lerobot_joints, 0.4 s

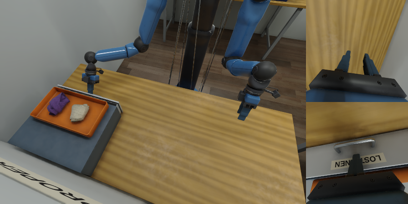R joints 49 17 80 30 -73 -53, 521 -558 103, 61 2 -79, -3 100 0, 0. L joints 17 1 132 4 -110 -107, 455 314 231, 39 4 -92, 92 -5 39, 40. Torso joints 747. Base. Camera 909 60 885, -49 -22 -84, -35 94 -4
{"right_j1.pos": 48.7, "right_j2.pos": 17.0, "right_j3.pos": 80.3, "right_j4.pos": 29.6, "right_j5.pos": -73.3, "right_j6.pos": -52.8, "right_grip.pos": 0, "left_j1.pos": 17.1, "left_j2.pos": 1.0, "left_j3.pos": 131.5, "left_j4.pos": 4.5, "left_j5.pos": -109.9, "left_j6.pos": -106.9, "left_grip.pos": 43, "t1.pos": 747.4, "forward.pos": 0.0, "left.pos": 0.0, "turn_left.pos": 0.0}

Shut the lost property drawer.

{"right_j1.pos": 48.1, "right_j2.pos": 17.7, "right_j3.pos": 79.4, "right_j4.pos": 29.4, "right_j5.pos": -72.7, "right_j6.pos": -52.5, "right_grip.pos": 0, "left_j1.pos": 17.1, "left_j2.pos": 1.0, "left_j3.pos": 131.4, "left_j4.pos": 4.5, "left_j5.pos": -109.9, "left_j6.pos": -106.9, "left_grip.pos": 43, "t1.pos": 747.4, "forward.pos": 0.1, "left.pos": 0.0, "turn_left.pos": 0.0}
